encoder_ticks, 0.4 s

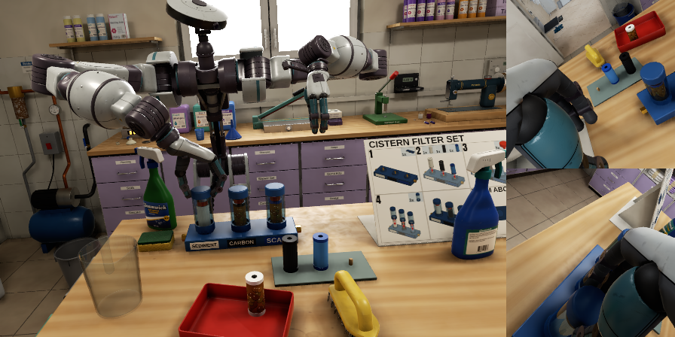R joints 118 32 -111 93 131 -53 -61, 669 10 165, -1 -2 -100, -25 97 -2, 49, tips 22 23 153, 30 93 155, 6 91 154. L joints 136 91 -105 138 71 -74 51, 507 368 295, 0 -1 -100, -100 -2 0, 46, tips 21 -25 153, 30 -91 155, 6 -91 154. Torso joints 512. Base. Camera 1613 166 522, -95 0 -31, 2 100 -7
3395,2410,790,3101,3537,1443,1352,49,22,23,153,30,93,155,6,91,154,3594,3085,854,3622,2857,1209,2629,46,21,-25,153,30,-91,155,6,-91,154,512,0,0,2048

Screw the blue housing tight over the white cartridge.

3561,2399,573,3241,3392,1770,1848,34,23,45,149,29,76,152,6,84,152,3593,3085,854,3621,2857,1208,2628,46,21,-24,153,30,-91,155,6,-91,154,511,0,0,2048
